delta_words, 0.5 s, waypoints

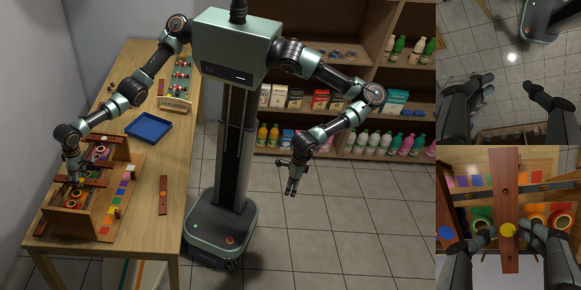R -499 1060 923, 0 100 0, -11 0 -99, 36, tips 0 -28 146, 12 26 147, -12 26 147. L 345 1019 884, 0 100 0, 28 0 96, 48, tips 0 33 145, 12 -32 146, -12 -31 147. Base. Camera 1260, 4 67 74, 100 -5 0

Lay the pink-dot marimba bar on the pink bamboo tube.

R left 5 up 30 away 10 tipaway 0 open 2t500498500i500504500m500504500 L right 1 tipaway 0 open 1t500500500i500500500m500500500 B500500500
